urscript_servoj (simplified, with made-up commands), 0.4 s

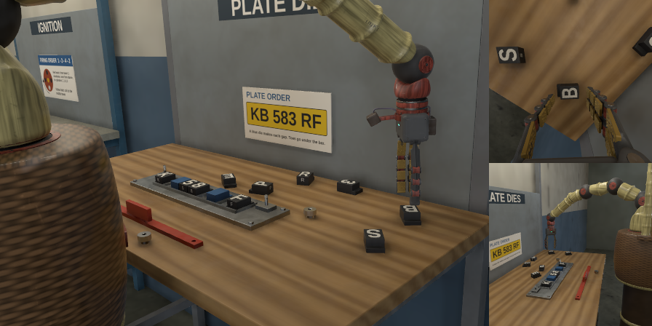R joints -1 63 23 39 0 52 30, 832 20 69, 3 0 -100, 48 88 2, 70. Torso joints 415. Base. Camera 131 -805 440, 34 90 -27, 93 -37 -6
servoj([-0.0232, 1.0991, 0.4048, 0.6892, 0.0043, 0.9128, 0.5159])
rq_move(120)
set_torso([0.415])
set_base([0.000, 0.000, 0.0000])

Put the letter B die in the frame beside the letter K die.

servoj([-0.0244, 1.1531, 0.3709, 0.6481, -0.0006, 0.9674, 0.5200])
